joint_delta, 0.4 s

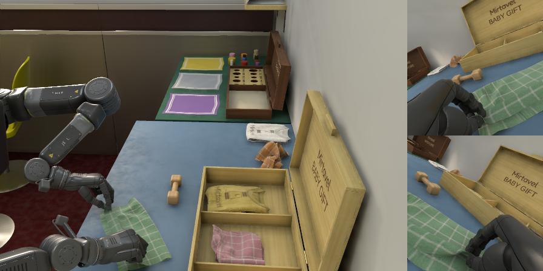R joints 94 60 -101 108 -119 16 -144, 562 -160 822, 22 36 -90, 79 48 39, 0, tips 14 39 125, 23 53 126, 8 54 125, -10 42 58, -22 41 52. L joints 107 8 -119 131 35 -113 156, 428 33 822, 47 -8 -88, -81 -43 -39, 0, tips 16 -46 123, 26 -53 126, 6 -52 124, -10 -42 58, -22 -41 52. Torso joints 182. Base. Camera 804 -889 1561, -8 88 -47, 100 8 -1

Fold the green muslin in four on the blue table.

R498517501517497501500542t501479500i500521500m499521500r500498507l501498507 L492488507504507481507542t498528502i497478500m501478502r500501507l500502507 B500500500
